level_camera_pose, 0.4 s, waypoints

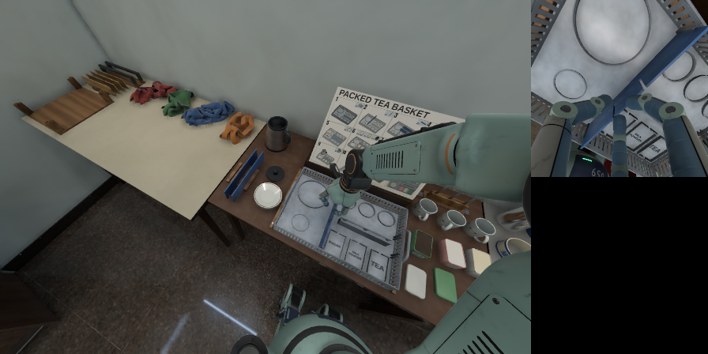R 241 590 254, 1 100 1, 96 0 -30, 22, tips 0 -19 147, 16 9 146, -16 10 146. Base. Head 28 58. Camera 698, 0 85 53, 100 0 0
R560648313501600501596500470022t500500500i500500500m500500500 B500500500 E500500

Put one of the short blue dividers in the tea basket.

R541646324501600501591499542022t500501501
